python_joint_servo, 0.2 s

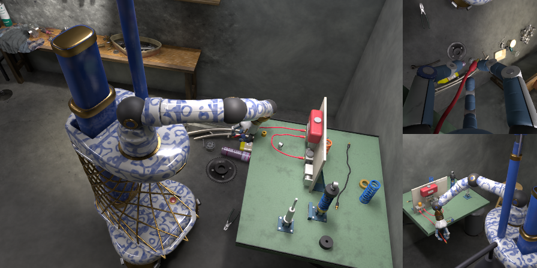R joints -34 85 45 70 144 -60 99, 241 443 617, -42 -11 -90, -85 41 34, 29, tips 0 -23 147, 20 11 147, -20 12 146. Torso joints 475. Base. Camera 743 -520 1923, -38 51 -77, 80 60 0
arm.servo_j([-0.595, 1.486, 0.782, 1.218, 2.510, -1.047, 1.726])
arm.gripper.move(0.029)
arm.move_thumb(0.000, -0.023, 0.147)
arm.move_index(0.020, 0.011, 0.147)
arm.move_middle(-0.020, 0.012, 0.146)
torso.move(0.475)
base.move(0.000, 0.000, 0.000)

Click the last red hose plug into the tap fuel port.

arm.servo_j([-0.596, 1.515, 0.797, 1.183, 2.513, -1.067, 1.712])
arm.gripper.move(0.025)
arm.move_thumb(0.000, -0.018, 0.147)
arm.move_index(0.017, 0.009, 0.147)
arm.move_middle(-0.017, 0.010, 0.146)
